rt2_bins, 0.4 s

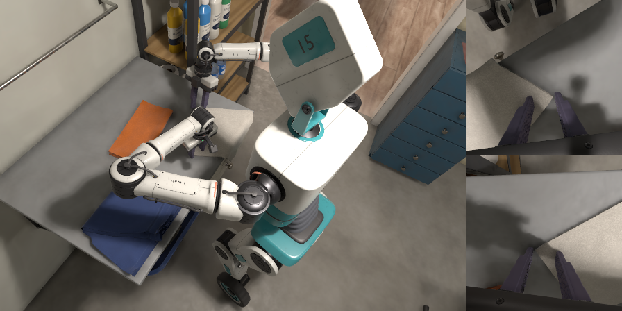R 537 -65 188, -10 20 -97, -99 -7 9, 42. L 385 92 187, 16 -10 -98, 11 99 -9, 40. Base. Camera -84 582 1201, 29 -47 -83, -74 -67 12

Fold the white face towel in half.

0 125 128 128 129 128 128 190 127 124 127 128 128 128 194 128 128 128
